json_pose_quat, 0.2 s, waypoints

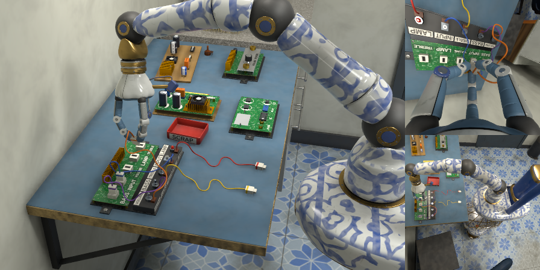R 624 27 130, -10 33 -94, 28 92 29, 13, tips 0 -12 147, 14 7 147, -14 7 147. Base. Camera 234 990 830, 19 -80 -56, -97 -23 1
{"arm": {"position": [0.624, 0.027, 0.130], "rotation": [0.072, -0.130, -0.976, -0.157], "gripper": 0.013, "thumb": [0.000, -0.012, 0.147], "index": [0.014, 0.007, 0.147], "middle": [-0.014, 0.007, 0.147]}, "base": [0.000, 0.000, 0.000]}

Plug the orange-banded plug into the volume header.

{"arm": {"position": [0.642, 0.021, 0.117], "rotation": [0.041, -0.076, -0.974, -0.210], "gripper": 0.012, "index": [-0.015, 0.003, 0.131], "middle": [0.014, 0.004, 0.132]}, "base": [0.001, -0.001, 0.001]}
